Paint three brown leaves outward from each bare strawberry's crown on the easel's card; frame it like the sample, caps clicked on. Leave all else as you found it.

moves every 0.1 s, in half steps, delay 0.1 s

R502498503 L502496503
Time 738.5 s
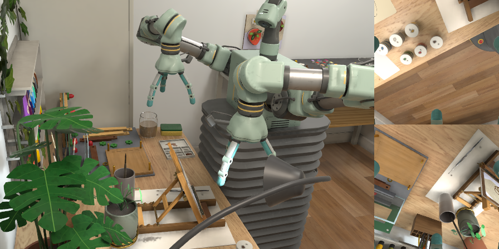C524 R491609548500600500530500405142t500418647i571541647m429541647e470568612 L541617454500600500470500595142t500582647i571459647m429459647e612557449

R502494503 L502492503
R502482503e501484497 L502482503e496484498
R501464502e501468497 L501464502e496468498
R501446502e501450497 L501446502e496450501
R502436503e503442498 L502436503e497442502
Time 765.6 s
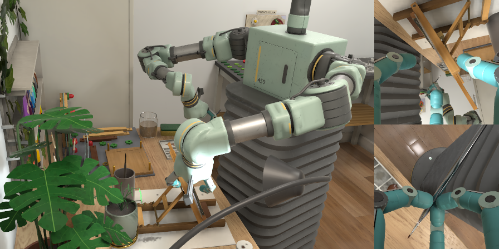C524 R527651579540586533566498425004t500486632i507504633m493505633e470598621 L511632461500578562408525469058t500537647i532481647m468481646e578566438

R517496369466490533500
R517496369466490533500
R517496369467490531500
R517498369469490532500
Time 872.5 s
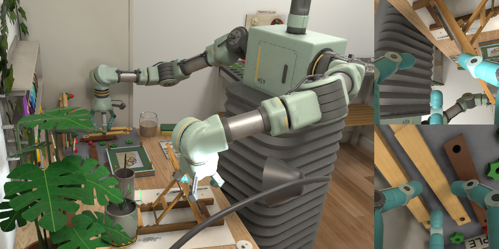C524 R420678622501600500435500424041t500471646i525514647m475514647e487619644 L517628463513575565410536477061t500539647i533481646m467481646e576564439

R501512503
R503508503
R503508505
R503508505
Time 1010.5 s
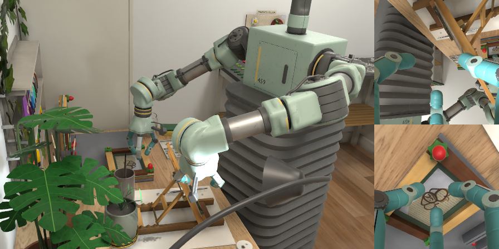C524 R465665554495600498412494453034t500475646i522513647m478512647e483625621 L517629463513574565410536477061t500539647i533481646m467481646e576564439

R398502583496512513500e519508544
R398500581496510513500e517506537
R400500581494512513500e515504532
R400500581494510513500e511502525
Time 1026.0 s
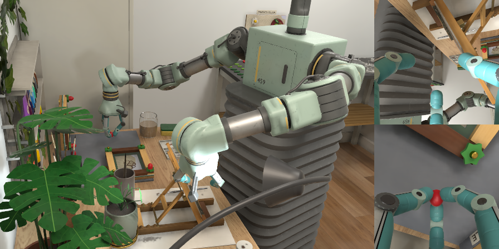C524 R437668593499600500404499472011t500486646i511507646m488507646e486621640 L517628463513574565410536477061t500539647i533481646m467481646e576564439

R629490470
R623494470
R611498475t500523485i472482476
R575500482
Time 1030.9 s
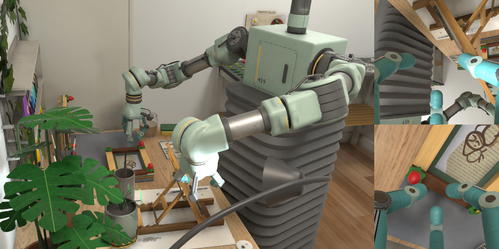C524 R455665581498600500407498464028t500478646i519511647m481511646e489621644 L517628463513575565410536477061t500539647i533481646m467481646e576564439

R466496483499490502500
hold
hold
hold
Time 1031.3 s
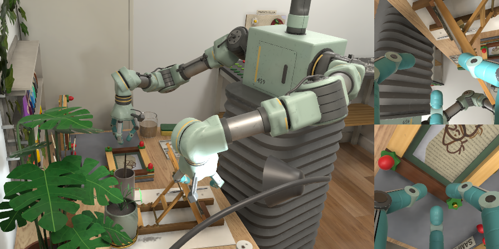C524 R448665578498600499409498458028t500478646i519511647m481511646e486623636 L517629463513574565410536477061t500539647i533481646m467481646e576564439

hold
hold
R500498500
R500498500
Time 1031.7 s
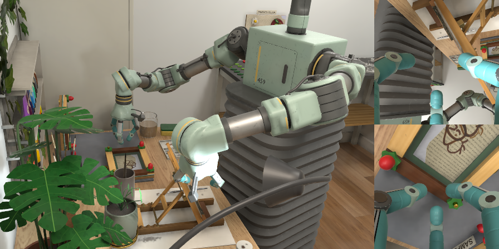C524 R448665578497600499409497458028t500478646i519511647m481511646e486623636 L517628463513574565410536477061t500539647i533481646m467481646e576564439

hold
hold
R464498482499490502500t500496500i504502500m496503500
R426498463501478504500t500490500i509505500m491505500
R393498449501470504500t500491500e474512380
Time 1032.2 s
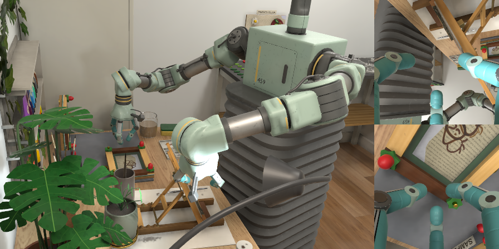C524 R447665577497600499410497457029t500477646i520511647m480511646e486623635 L517628463513575565410536477061t500539647i533481646m467481646e576564439

R388498445501468504500
R389498445500468506500
R391498448500468506500
R396500452500470506500
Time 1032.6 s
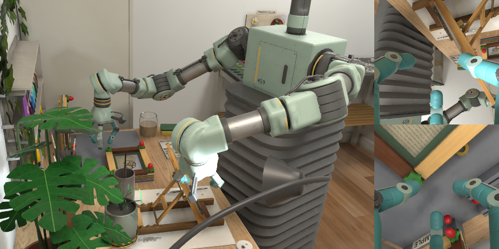C524 R427666568496600499419496441047t500468647i528516647m473516646e481624615 L517629463513574565410536477061t500539647i533481646m467481646e576564439

R407506455500474506500
R435522468500482506500
R465536485500490506500
R488532498
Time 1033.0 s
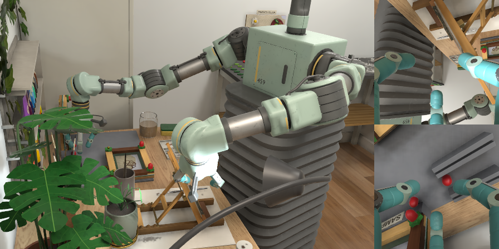C524 R410668560494600498429494429048t500468646i528516647m472516646e475613597 L517628463513574565410536477061t500539647i533481646m467481646e576564439

hold
hold
hold
hold
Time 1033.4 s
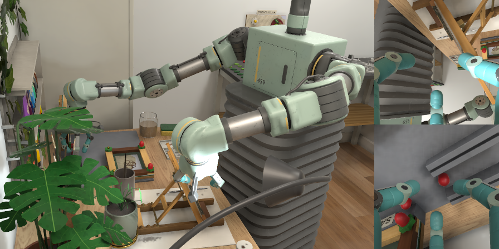C524 R408672560492600498431493428048t500468646i528516647m472516646e475613595 L517628463513575565410536477061t500539647i533481646m467481646e577564439

hold
hold
R508494501
hold
hold
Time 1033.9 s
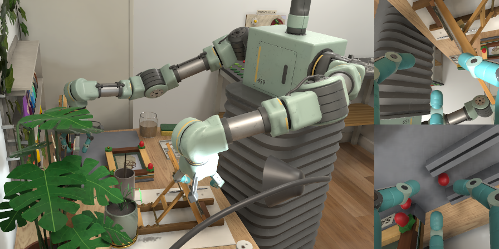C524 R408672559492600497431493428048t500468646i528516647m472516646e475613595 L517629463513574565410536477061t500539647i533481646m467481646e576564439

hold
hold
R504512501
R502526501
R500534500
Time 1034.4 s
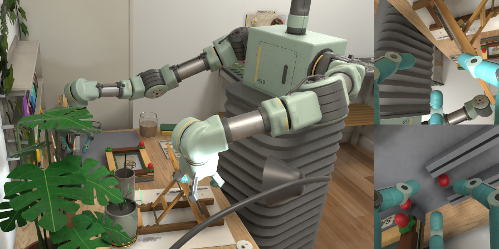C524 R408673559492600497431493428048t500468646i528516647m472516646e475613595 L517628463513574565410536477061t500539647i533481646m467481646e576564439

R500530500
R502526501
R504522501
R504512501
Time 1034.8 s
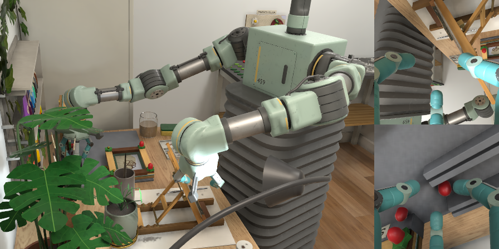C524 R407679559492600497431493428048t500468646i528516647m472516646e476613592 L517629463513574565410536477061t500539647i533481646m467481646e576564439

hold
hold
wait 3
R508496502
hold
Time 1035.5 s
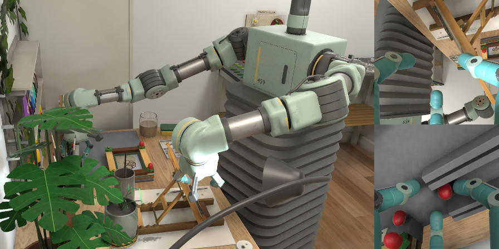C524 R407681559492600497431493428048t500468646i528516647m472516646e476612591 L517628463513574565410536477061t500539647i533481646m467481646e576564439

hold
R508496502
hold
hold
hold
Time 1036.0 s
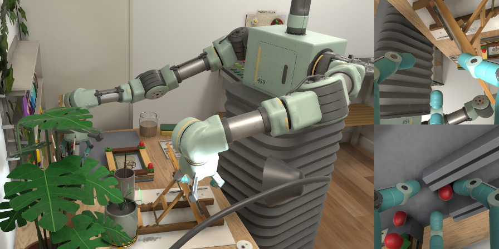C524 R407681559492600497431493428048t500468646i528516647m472516646e476613592 L517628463513574565410536477061t500539647i533481646m467481646e576564439

Rt500504500i495497500m504498500
hold
Rt500504500m504498500
Rt500504500i495497500m504498500
Rt500504500i495497500m504498500
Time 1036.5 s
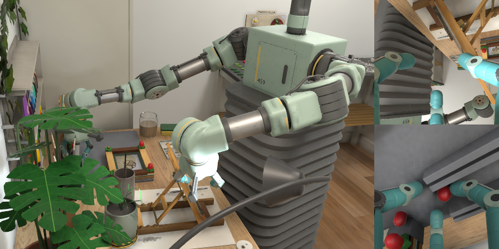C524 R408681559492600498431493428039t500472646i524513647m476514646e476613592 L517628463513574565410536477061t500539647i533481646m467481646e576564439

Rt500505500i495497500m504498500
Rt500504500i495497500m504498500
Rt500504500i495497500m504498500
Rt500504500i495497500m504498500
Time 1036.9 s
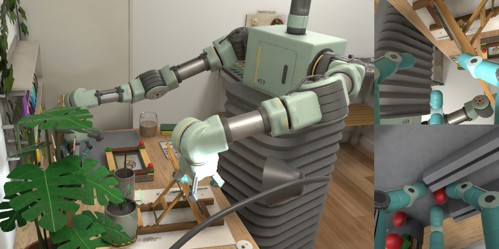C524 R408681559492600498431493428028t500477646i518510647m480512646e476613592 L517628463513574565410536477061t500539647i533481646m467481646e576564439

Rt500504500i495497499m504498500
Rt500504500i495497499m504497500
Rt500504500i495497500m504497500
Rt500505500i496498500m504497500
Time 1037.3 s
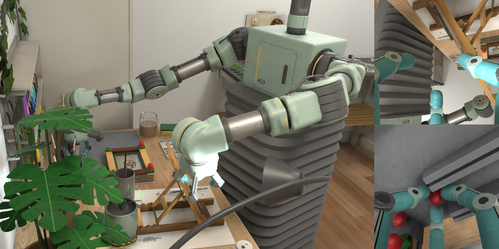C524 R408681559492600497431493428017t500482646i512507646m485509647e476613592 L517628463513574565410536477061t500539647i533481646m467481646e576564439

Rt500504498i495497497m506497497
Rt500513493i483490488m518490489
Rt500522486i473484477m528484478
Rt500525485i471483475m530483476
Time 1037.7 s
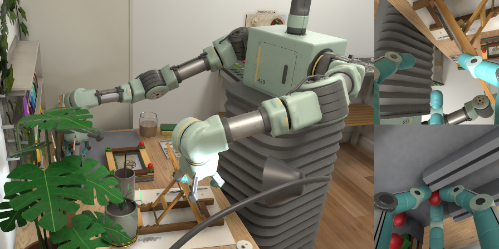C524 R408681559492600497431493428013t500484646i510506646m487508646e476613592 L517628463513574565410536477061t500539647i533481646m467481646e576564439

Rt500524485i472484476
Rt500521487i475486480m525484480
Rt500516491i480489486m519486486
hold
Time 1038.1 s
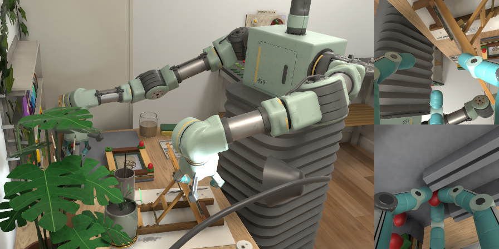C524 R407681559492600498431493428010t500485645i509505645m488508645e476613592 L517628463513574565410536477061t500539647i533481646m467481646e576564439

hold
hold
R506498502
hold
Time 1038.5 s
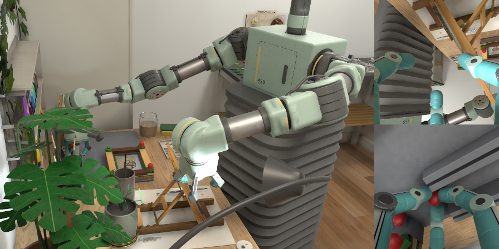C524 R407681559492600497431493428011t500485646i509505645m488508645e476613592 L517628463513574565410536477061t500539647i533481646m467481646e576564439

hold
Rt500519489i478487484m522485484
Rt500522487i475486480m525483481
Rt500524485i472484477m527481478
hold
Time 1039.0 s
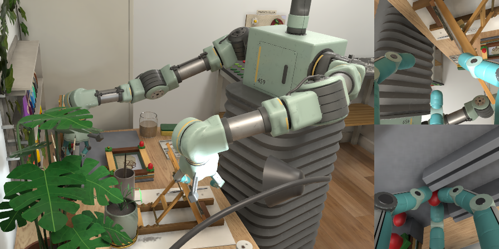C524 R407681559492600498431493428011t500485645i509505645m488508645e476613591 L517628463513574565410536477061t500539647i533481646m467481646e576564439

hold
R508486502i473485478
R510470503
R512444502t500521488i476486481m525482481
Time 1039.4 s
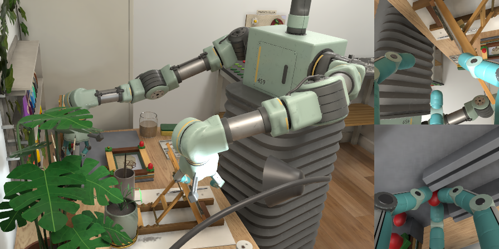C524 R408680559492600498431493428010t500485645i509505645m488508645e476613592 L517629463513574565410536477061t500539647i533481646m467481646e576564439

R520428496t500516491i481489487m519486487
R549434478
R579454458t500518490i480488485m521485485
R606472440t500521489i477486483m524483482
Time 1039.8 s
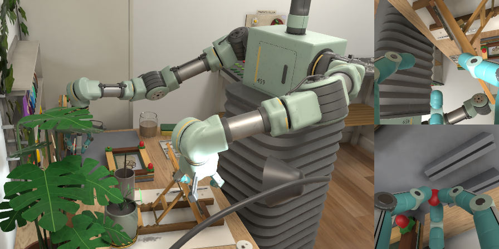C524 R412670557492600497431492428011t500485645i509505645m487507646e476615596 L517628463513574565410536477061t500539647i533481646m467481646e576564439

R615480430t500523487i475485480m527482479
R623484426t500524485i474484478m528481477
R620486427
R615490430
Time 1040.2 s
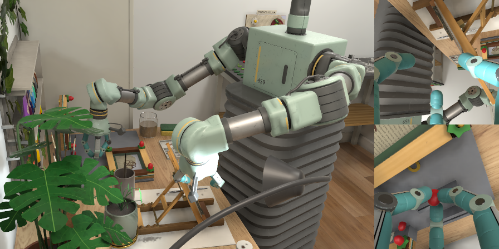C524 R432667545491600497431492428010t500485645i508505645m487507645e483626597 L517628463513574565410536477061t500539647i533481646m467481646e576564439

R602494438
R570498459
R535498482
hold
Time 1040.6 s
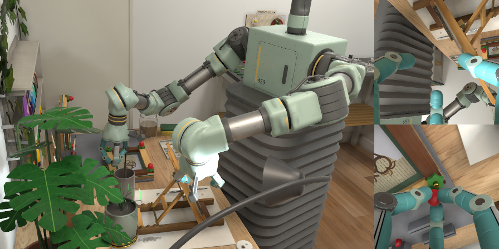C524 R447666535491600498431492428010t500485645i508505645m487507645e487631594 L517628463513574565410536477061t500539647i533481646m467481646e576564439

hold
hold
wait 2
R499496502
R497496501
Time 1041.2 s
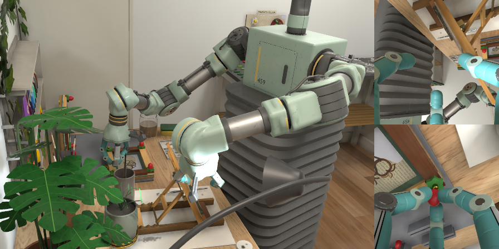C524 R448666535492600497431493428010t500485645i508505645m487507645e487631594 L517629463513574565410536477061t500539647i533481646m467481646e576564439

hold
Ri475484479
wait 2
R504502501
R504510499
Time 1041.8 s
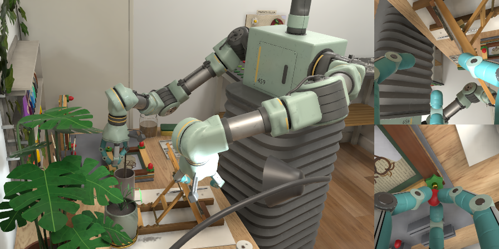C524 R447666535492600497431493428010t500485645i508505645m487507645e487630594 L517628463513574565410536477061t500539647i533481646m467481646e576564439

R504514499
R503514499
R502512501
R502512501
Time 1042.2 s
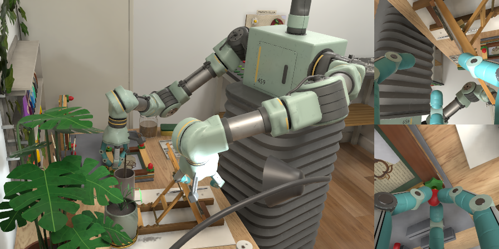C524 R447669535492600498431493428010t500485645i508505645m487507645e488632593 L517628463513574565410536477061t500539647i533481646m467481646e576564439

R501512503
R502510501
R504512501
R504510501
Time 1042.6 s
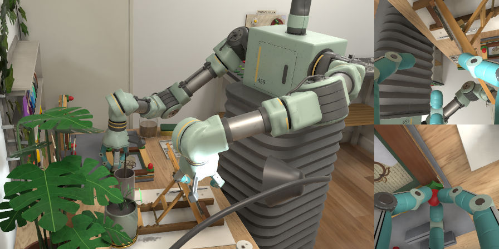C524 R447672535492600498431493428010t500485645i508505645m487507645e489633593 L517628463513574565410536477061t500539647i533481646m467481646e576564439

R503514503i476483479
R503516503
R503516503500500500500
R503514503
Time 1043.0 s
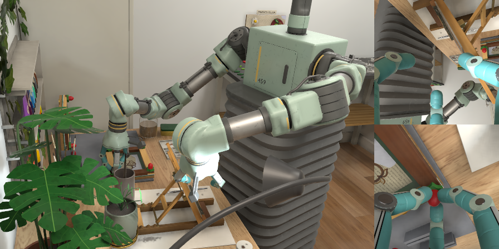C524 R447672535491600497431492428010t500485645i509505645m488507645e489633593 L518628463513575565409536477061t500539647i533481646m467481646e576564439

R503506503
R503498503
R503492503
R503486503
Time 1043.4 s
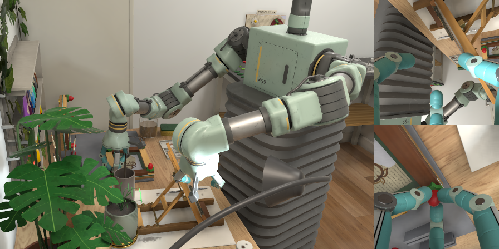C524 R447672535491600497431492428010t500485645i509505645m488507645e489633593 L518629463513574565410536477061t500539647i533481646m467481646e576564440

R503486503
R503488503i476484480m527480478
hold
hold
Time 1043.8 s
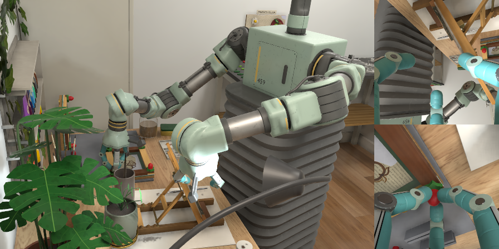C524 R447671535491600497431492428010t500485645i509504645m488507645e489632593 L517629463513574565410536477061t500539647i533481646m467481646e576564439

hold
R504502501
R504506501
R504510501
R504510501
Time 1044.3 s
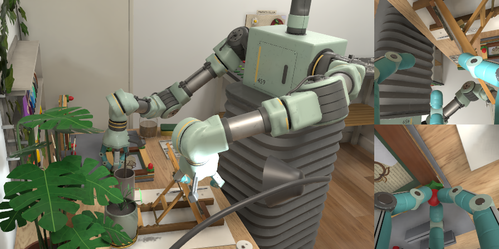C524 R447671535491600497431492428010t500485645i509505645m487507645e489633594 L517628463513574565410536477061t500539647i533481646m467481646e576564439

R503512503
R503514503
R503518503
R503520503
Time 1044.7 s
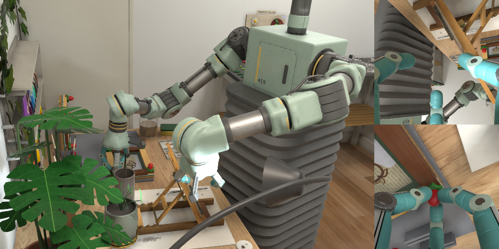C524 R447672535491600497431492428010t500485645i509505645m487507645e489633593 L518628463513574565409536477061t500539647i533481646m467481646e576564439

R503522503
R503520503t500524486i473485477m529484477
R503514503
R503508503
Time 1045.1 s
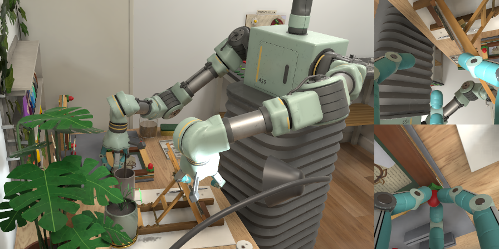C524 R447673534490599497431491428010t500485645i508505644m487507645e489633593 L518628463513575565409536477061t500539647i533481646m467481646e576564440

R503500503
R503494503
R503488503
R503484503
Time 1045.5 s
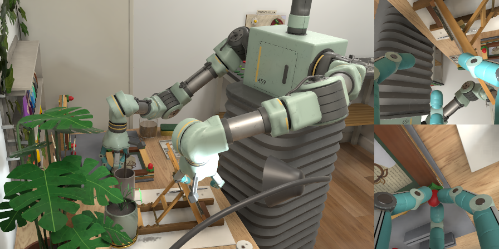C524 R447672534491600498431492428010t500485645i508505644m488508645e489633593 L517629463513574565410536477061t500539647i533481646m467481646e576564440

R503484503
hold
hold
hold
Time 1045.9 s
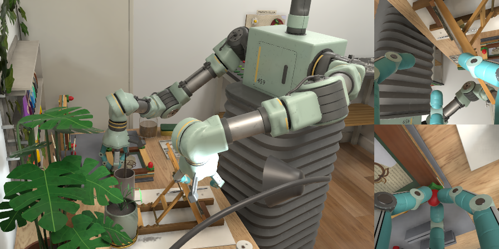C524 R447671535491600497431492428010t500485645i508505645m488508645e488632594 L517628463513574565410536477061t500539647i533481646m467481646e576564439

hold
R502498501t500513494i485491490m515491491
R504502501t500501500i499500500m501500500
Rt500499500i501501500m499501500
Rt500498500i502501500m498501500
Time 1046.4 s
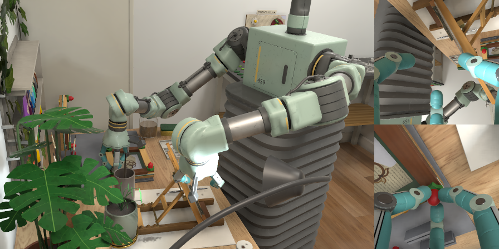C524 R447672535491600497431492428013t500483646i510506646m487508645e489632594 L517628463513574565410536477061t500539647i533481646m467481646e576564439

Rt500496499i503502499m497501499
R501498503t500493500i509505500m494503500
R501498503i510505501m493503501
R501494503i508505502
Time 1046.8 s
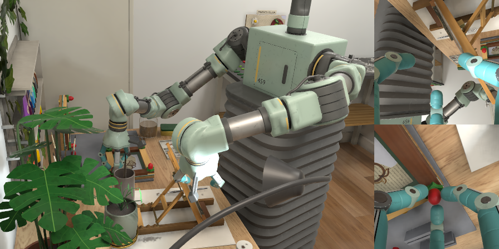C524 R447672535491600497431492428024t500478646i515509645m483511645e489633594 L517628463513574565410536477061t500539647i533481646m467481646e576564439

R504474501
R501456509499502502500t500499501i502502501
R483458532493510510500e481484540
R460476565485520520500i501500500
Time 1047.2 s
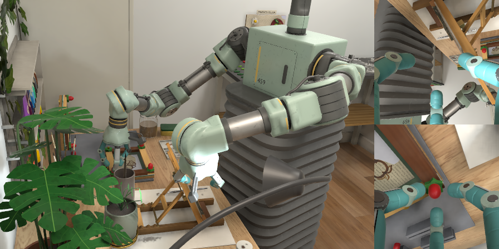C524 R447667535491600497430491429033t500475646i521512647m479512646e487631594 L517629463513574565410536477061t500539647i533481646m467481646e576564439

R441496592479530531500i501500500
R431504604476534534500
R427508609476536536500
R425510608475536538500
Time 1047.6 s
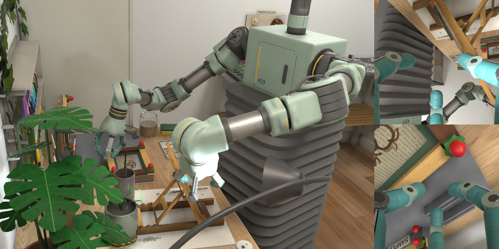C524 R436667550473595488422471444033t500475647i522512647m479512646e488633610 L517628463513574565410536477061t500539647i533481646m467481646e576564439

R428510607475536538500
R428510605475534538500
R428512601478534537500
R431516591479530533500
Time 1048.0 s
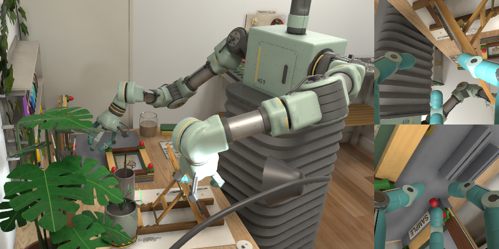C524 R422669568449584483422447467034t500475647i522512647m479512646e495637629 L517628463513574565410536477061t500539647i533481646m467481646e576564439

R439526558486522525500
R452532526491512514500
R472526503
hold
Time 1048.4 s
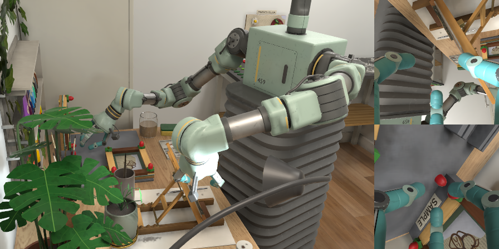C524 R411673578436575484427434482034t500475647i522512647m479512646e500638636 L517628463513575565410536477061t500539647i533481646m467481646e576564439

R501500498
hold
hold
hold
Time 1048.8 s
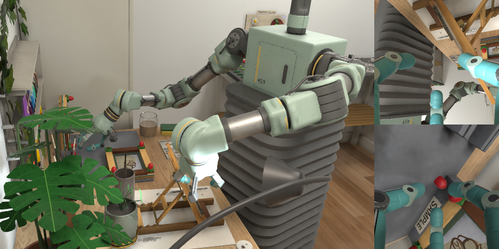C524 R410674578436575484427434482034t500475647i522512647m479512646e500639635 L517628463513574565410536477061t500539647i533481646m467481646e576564439

hold
hold
R503498499
hold
R503496499
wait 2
Rt500512500
Rt500521492
